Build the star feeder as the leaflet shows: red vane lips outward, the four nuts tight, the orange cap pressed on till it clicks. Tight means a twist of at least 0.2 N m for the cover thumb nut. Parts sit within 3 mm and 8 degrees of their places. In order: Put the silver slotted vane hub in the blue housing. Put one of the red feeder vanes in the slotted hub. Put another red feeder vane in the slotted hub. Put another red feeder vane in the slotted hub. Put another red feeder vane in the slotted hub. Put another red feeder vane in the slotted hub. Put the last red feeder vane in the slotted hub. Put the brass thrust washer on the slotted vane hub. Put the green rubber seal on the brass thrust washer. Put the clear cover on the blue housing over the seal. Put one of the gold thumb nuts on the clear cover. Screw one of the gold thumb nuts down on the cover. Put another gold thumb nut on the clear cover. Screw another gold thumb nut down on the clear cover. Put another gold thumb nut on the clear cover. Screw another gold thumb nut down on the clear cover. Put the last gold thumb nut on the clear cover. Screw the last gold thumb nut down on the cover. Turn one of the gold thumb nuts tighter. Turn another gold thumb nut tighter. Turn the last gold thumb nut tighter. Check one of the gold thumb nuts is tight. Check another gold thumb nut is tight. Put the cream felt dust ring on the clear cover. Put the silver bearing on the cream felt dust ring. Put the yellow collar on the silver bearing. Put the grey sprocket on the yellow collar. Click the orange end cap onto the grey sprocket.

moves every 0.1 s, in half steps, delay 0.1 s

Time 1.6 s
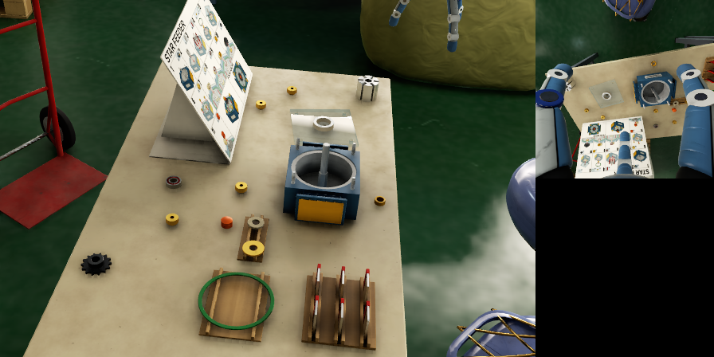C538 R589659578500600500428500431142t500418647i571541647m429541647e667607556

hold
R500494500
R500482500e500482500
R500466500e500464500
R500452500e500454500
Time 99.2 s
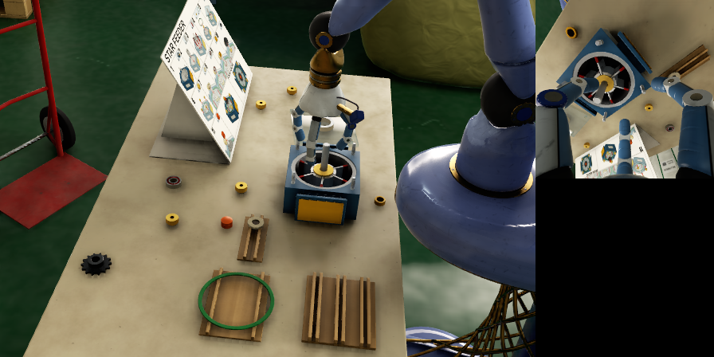C538 R529711535500600500402500478090t500448647i546526647m454527647e582590519

R439548378497488500500t500497499
R437552377497488500500t500498500e435546441
R436552378499488502500
R436552378499486502500
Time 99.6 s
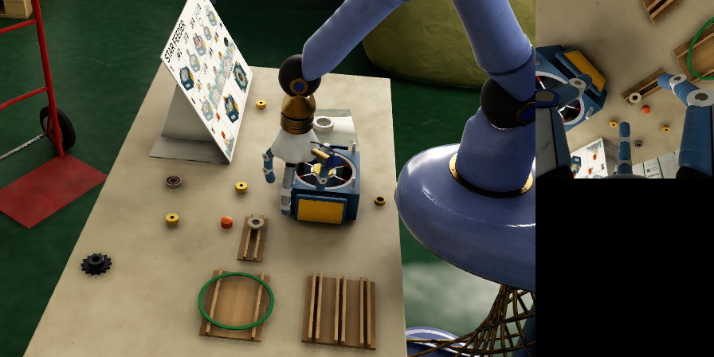C538 R518720513501600500404501471098t500443646i549529647m451528647e572596511

R436550381497488503500
R436548381497488503500
R439544384497490503500
R444542393499492502500
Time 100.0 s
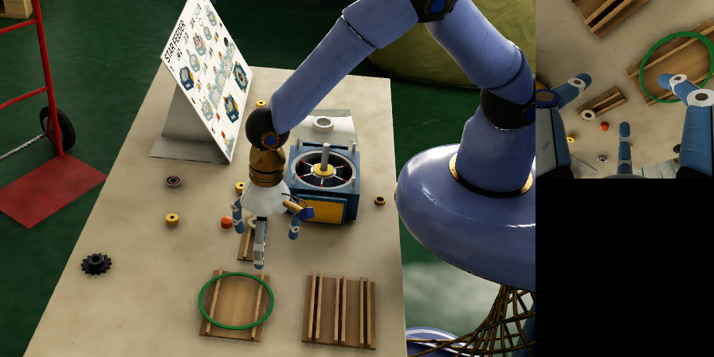C538 R504730488501600500407501463098t500442647i549529647m451528647e560609498

R456538419499494502500
R471532445
R485518474
hold
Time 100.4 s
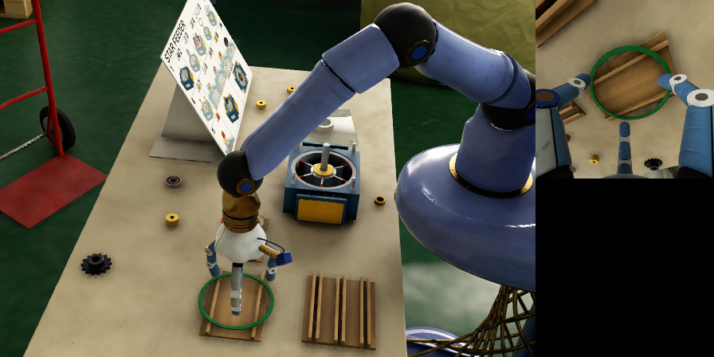C538 R495738470502600501409502459098t500442647i549529647m451528647e554622488

hold
hold
hold
hold
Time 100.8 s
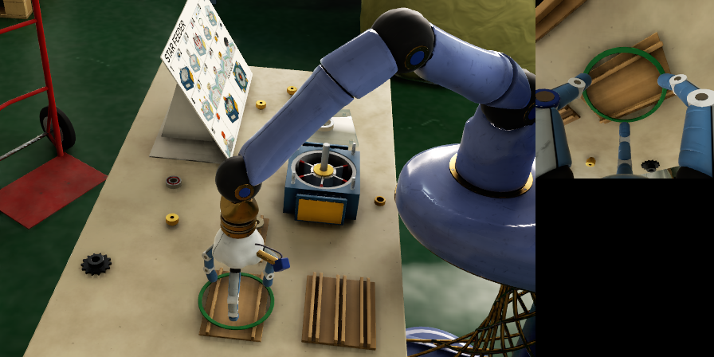C538 R495739469501600500409501458098t500442647i549529647m451528647e553623488

R499498502
hold
R499500502
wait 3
Rt500497501i503502501m496502501
Rt500488501i510506501m490506501
Rt500484501i517509500m483510500
Rt500481499i517510499m483510499
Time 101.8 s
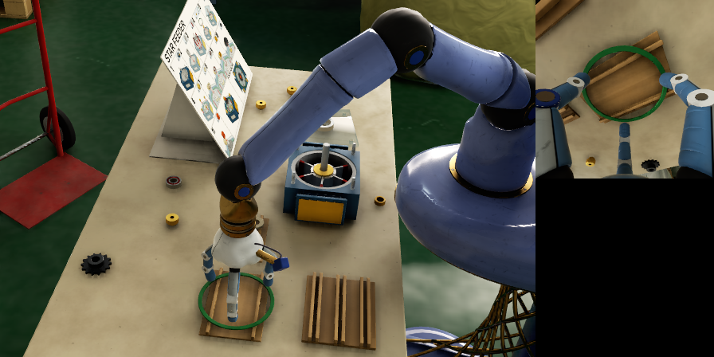C538 R494739470501600500409501458108t500438648i553531648m446531648e553623488

Ri512507499
Rt500492499
Rt500498500
hold
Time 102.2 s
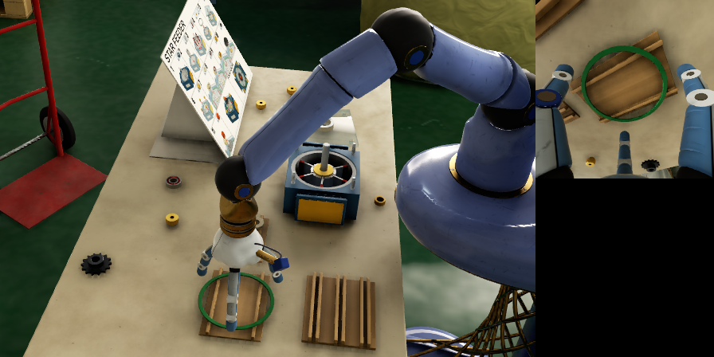C538 R494739470501600500409501458142t500418647i571541647m429541647e553623488

R500502500
R499512502
R499522502
R500528503
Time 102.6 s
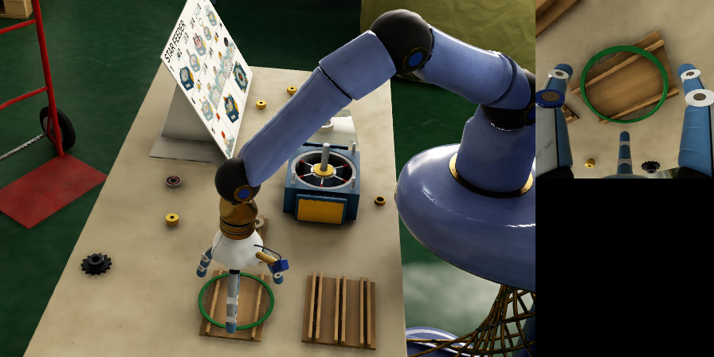C538 R494741470501600500409501458142t500418647i571541647m429541647e553624488

R502526501
R500516500
hold
hold
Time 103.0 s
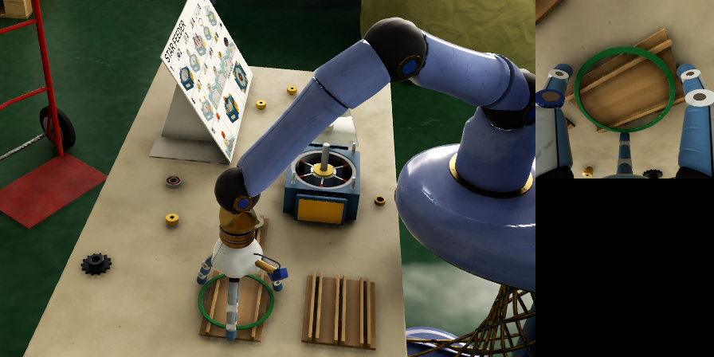C538 R494745470501600500409501458142t500418647i571541647m429541647e551627488

Rt500503500i497498500m502499500
Rt500505500i495497500m504498500
hold
Rt500503499i497498499m503498499
Rt500501500i498499501m502499501
Rt500503501i495497502m505497502
hold
Rt500505501i494497501m506497501
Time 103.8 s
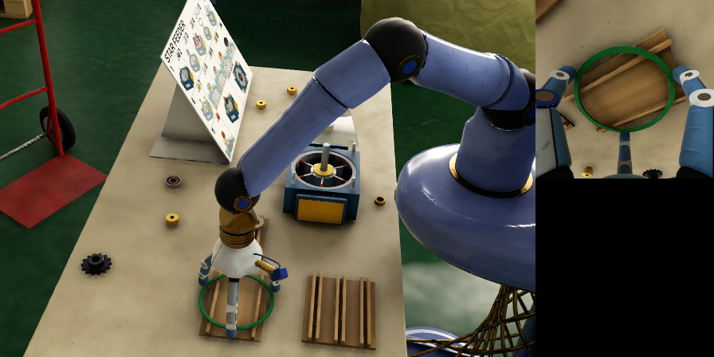C538 R494745470501600500409501458135t500424647i565537648m435538648e551627488

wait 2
Ri497498501
R502496501t500504501i496497501m503498501
R508478512
R515456529t500502500i498497500m502499500e521458513
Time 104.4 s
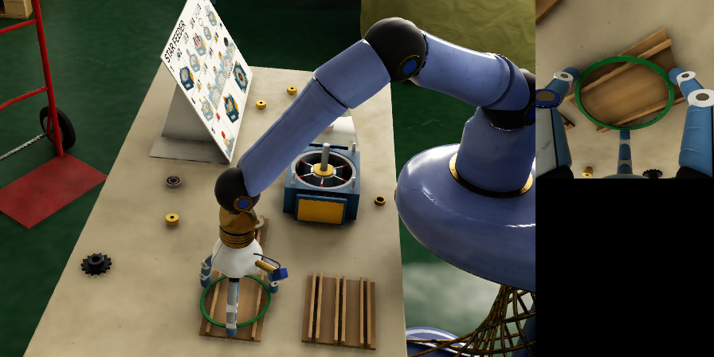C538 R494745470501600500409501458128t500427648i562536648m438536648e551627488

R530442557t500500499i499498500m500500499e532436528
R543436582i500499499m499501499
R552432598t500501500m500500499
R556432604
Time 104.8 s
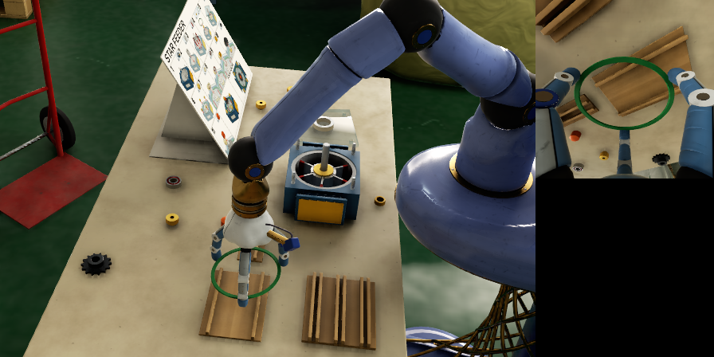C538 R501732483500600500409500458127t500427647i561535647m438535647e560610497

R557432608501502498500t500502500
R557434608
R559434609t500501500
R559436609
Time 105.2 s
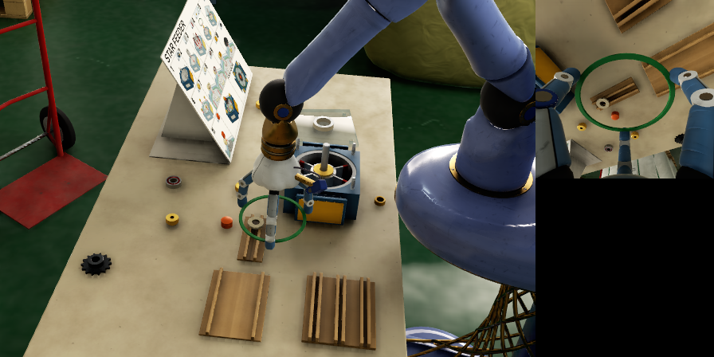C538 R512720503499600499409499459127t500428647i563536646m438536647e569598507

R559448615
R559464618501502498500
R562484620
R565502620
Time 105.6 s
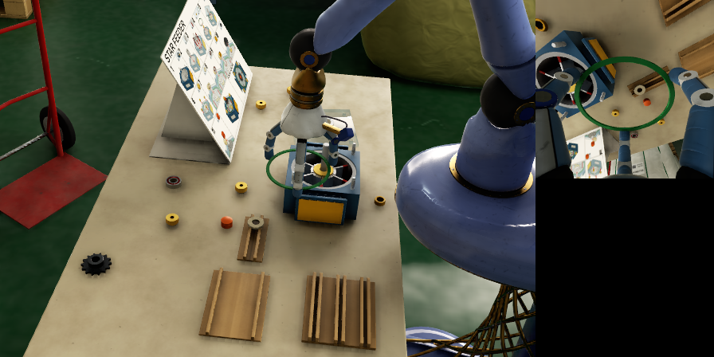C538 R524709526499600499408499460127t500428647i562535646m438535647e583589519

R559526612i498500500
R548544594
R532552564
R517548533e461518511
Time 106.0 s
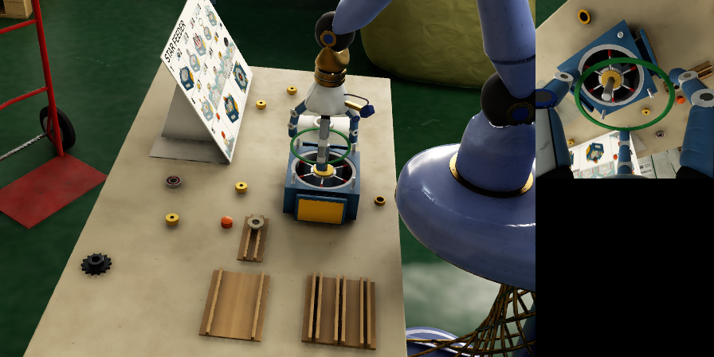C538 R537713549500600499408499460127t500428647i562536646m438535647e585588527

R507530514i500499500m500501500e473514500
R502512504
Ri499499501
Rm501499500
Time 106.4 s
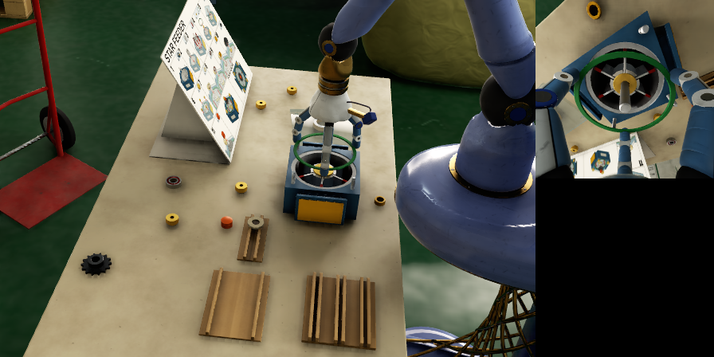C538 R539720553500600500408500460128t500427647i562536646m438536646e580591529

R498502499
R501516496504500501500
R504532493507500504500
R504542495
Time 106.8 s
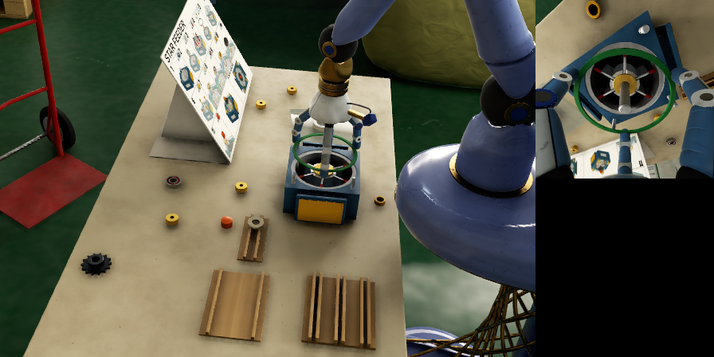C538 R539721553500600501408500460131t500426646i563537646m437537646e579591528

R501540498t500502500i498499500m502498501
R500524500t500501500i499500500m501499500
R500508500502500501500t500500501i500500501m501500500
Rt500500501i500500501m500500501
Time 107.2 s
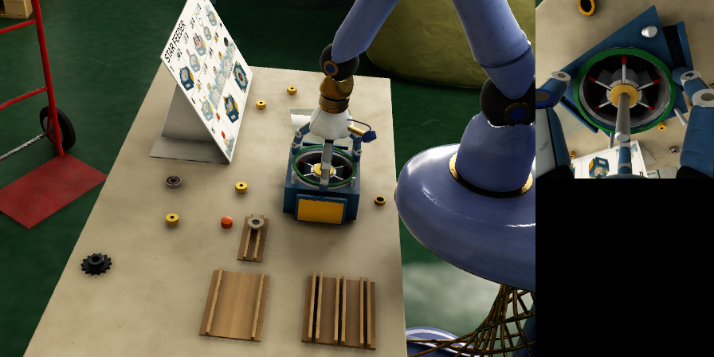C538 R539729552499600503408500460134t500425646i565538646m435538645e573594529

Rt500499501i501500501m499500501
Rt500498500i502501500m499500501
Rt500495500i505502500m496502500
Rt500494500i507504500m494503501
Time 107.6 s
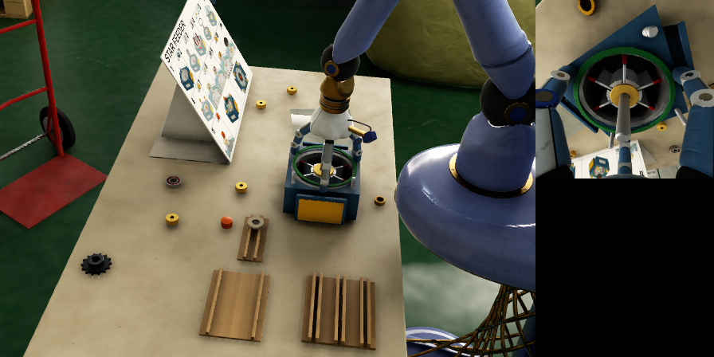C538 R539729552498600503408500460138t500423647i566538647m433539646e574594529

Rt500496500i506503500m496502501
Rt500499500i501501500m500500501
Rt500501500i498499500
hold
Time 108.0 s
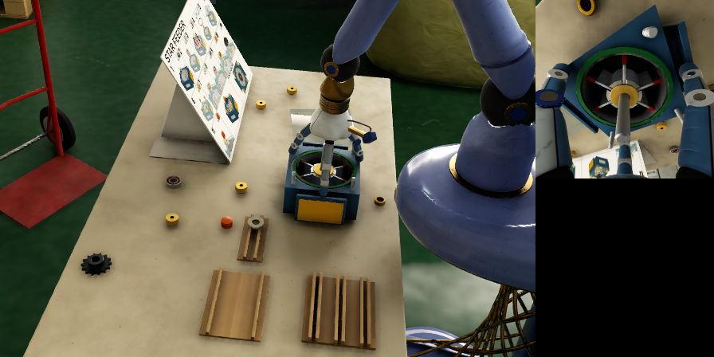C538 R539729552498600504408500460142t500418646i571541646m429541647e573594529

hold
R497482503
R496468505t500503500i497498500m502498500
R497474503t500509500i492495500m507496500
Rt500512500i489494500m510494500
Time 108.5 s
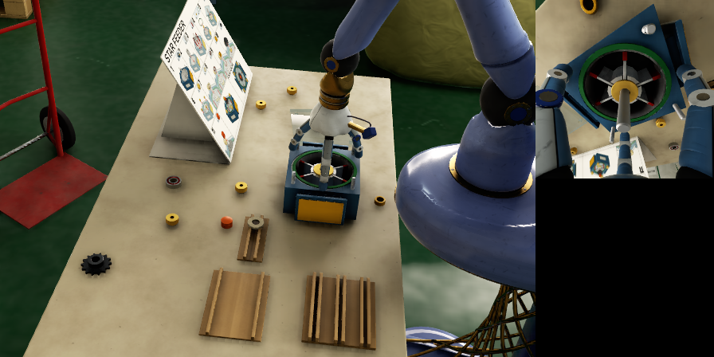C538 R539725553498600504408500460142t500419647i570541646m430541647e576593528

Rt500510500i490494500m509495499
Rt500507500i490494500m509495499
Rt500506500i490494500m509495500
Rt500505500i490494500m510494500
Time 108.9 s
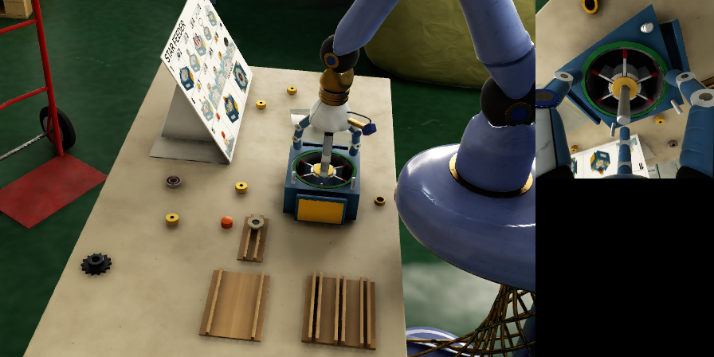C538 R539724553498600504408500460118t500432647i557533647m442534647e577592528

Rt500506500i490494500m510494500
Rt500507500i489494500m510494500
Rt500508500i496497500m510494500
Rt500509500i496497500m504498500
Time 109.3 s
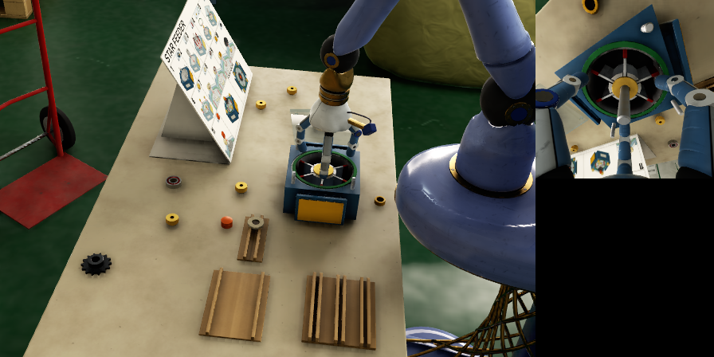C538 R539724553498600504408500460094t500440647i544526647m454527647e577592528

Rt500509500i497498500m504498500
Rt500509500
Rt500499500i496498500m504498500
Rt500502499i492496499m508495499
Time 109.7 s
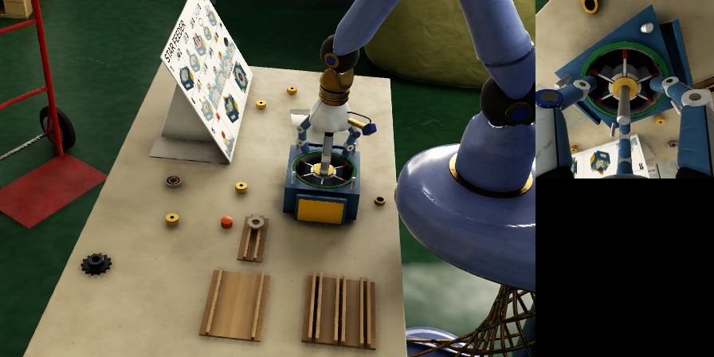C538 R539724553498600504408500460079t500451647i540523647m459523647e577592528

Rt500501500i499500500m501500500
Rt500507499i496498499m503498499
Rt500503500i503502500m497502500
hold
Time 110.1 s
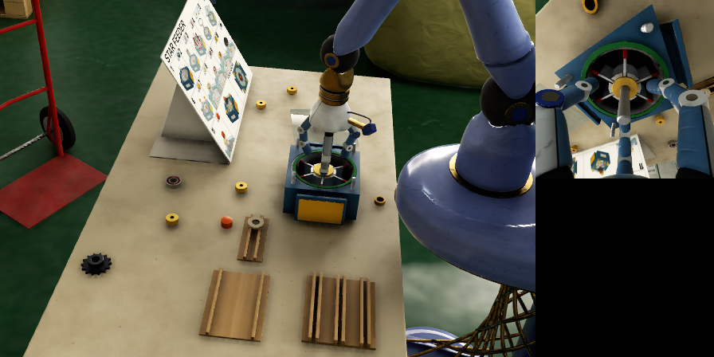C538 R539724553498600504408500460069t500455646i535521646m464521646e577592528

hold
R502502501
R502510501
R500520500
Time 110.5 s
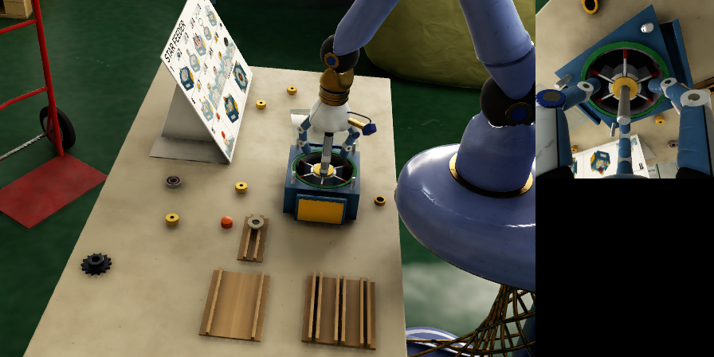C538 R539725553498600504408500460073t500455646i538522646m462522646e577592528

R498526499
R498524499t500497500i503502500m497501500
R501514498t500492500i508504500m492504500
Rt500490500i509505500m491505500
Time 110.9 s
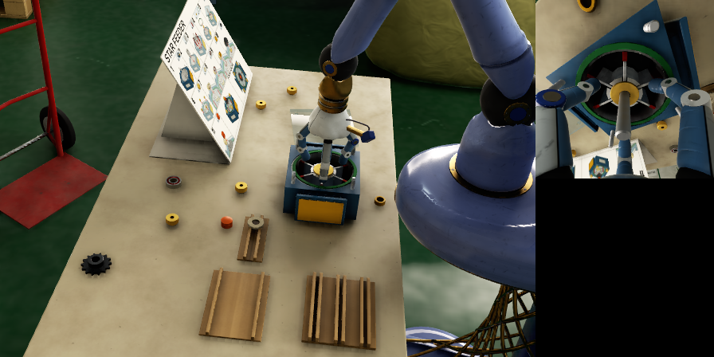C538 R539730553498600504408500460076t500453646i540523646m460523646e572595530

Ri509505501
Ri507504500
Ri506503500
hold
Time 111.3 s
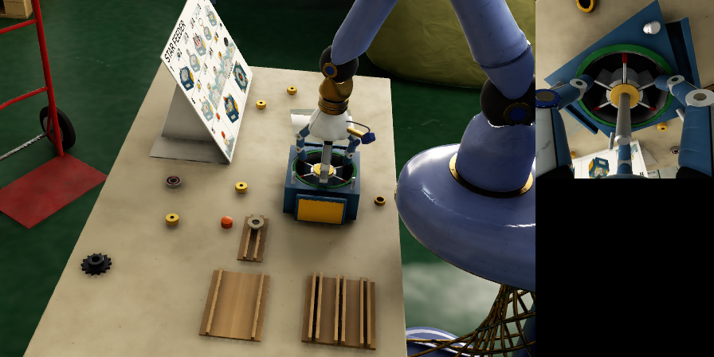C538 R539730553498600503408500460093t500445646i547527646m453527646e573595530

hold
Rt500503500i499499500m503499500
Rt500504500i496497500m505497500
Rt500506500i493496500m507496500
Rt500505500i492496500m506496500
R500498503t500499500i499500500m498501500
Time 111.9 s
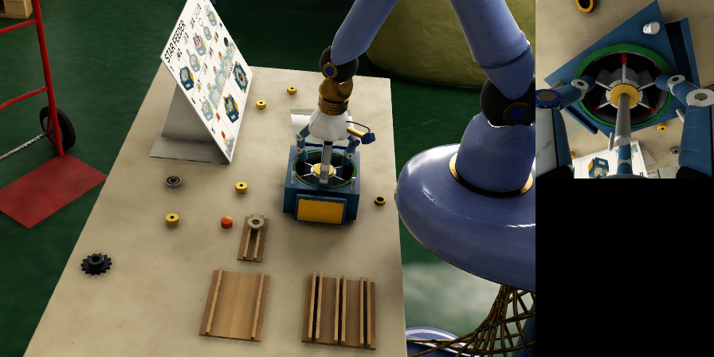C538 R539730553498600503408500460087t500449646i546526646m457525646e572595530

R500482503i502501501
R500466500
R501472498
hold
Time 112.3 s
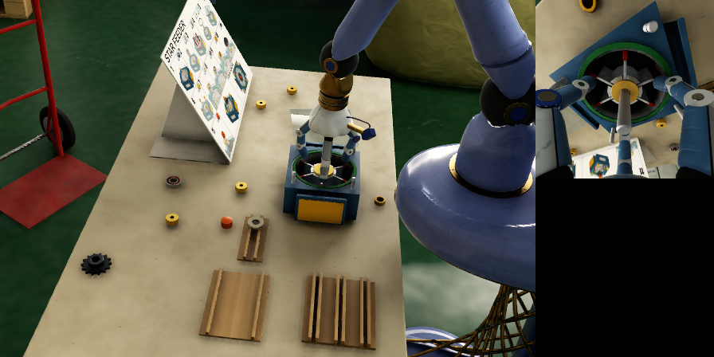C538 R539726553498600504408500460087t500448646i545526647m455526646e575593529

hold
hold
R500500500498520499500
R499504502497538497500
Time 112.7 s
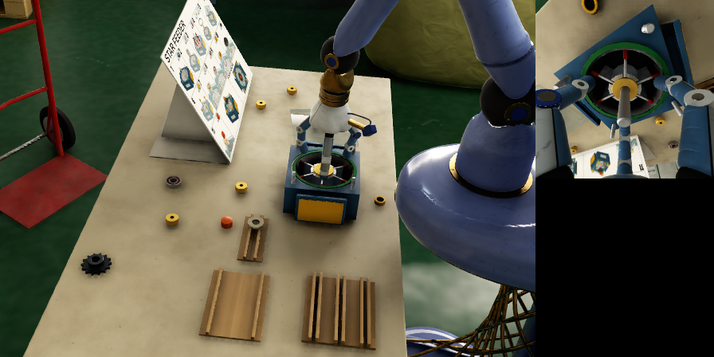C538 R539725553498600504408500461088t500448646i545526647m455526646e576593528

R499506502496546499500
R499506502496548499500
R499508502497548497500
R499512502498542499500
